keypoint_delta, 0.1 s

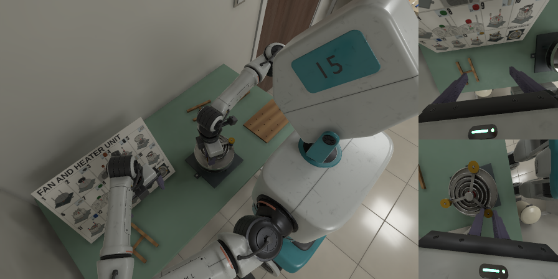R 2 830 419, 1 100 0, 34 0 -94, 24. L -218 810 253, 0 100 0, 70 0 71, 124. Camera 1809, 0 85 52, 100 0 0

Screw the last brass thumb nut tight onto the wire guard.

R499490499508501478492501523 L500500499500499501500500501
